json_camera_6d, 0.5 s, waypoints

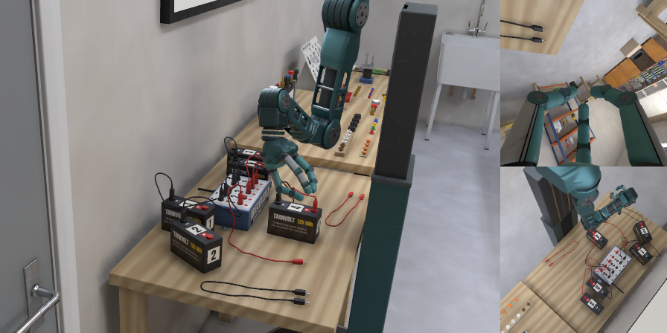R 139 61 1450, 56 80 -22, 72 -60 -35, 26, tips 0 -21 152, 18 11 153, -19 11 153. Base. Camera 888, 6 -92 -39
{"arm": {"position": [0.139, 0.061, 1.450], "rotation": [0.408, -0.033, 0.912, 0.725, -0.596, -0.345], "gripper": 0.026, "thumb": [0.000, -0.021, 0.152], "index": [0.018, 0.011, 0.153], "middle": [-0.019, 0.011, 0.153]}, "base": [0.000, 0.000, 0.000]}

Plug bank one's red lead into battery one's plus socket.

{"arm": {"position": [0.115, 0.172, 1.525], "rotation": [0.549, -0.449, 0.705, 0.667, -0.272, -0.693], "gripper": 0.026, "thumb": [0.000, -0.021, 0.152], "index": [0.019, 0.010, 0.153], "middle": [-0.019, 0.011, 0.153]}, "base": [0.000, 0.000, 0.000]}
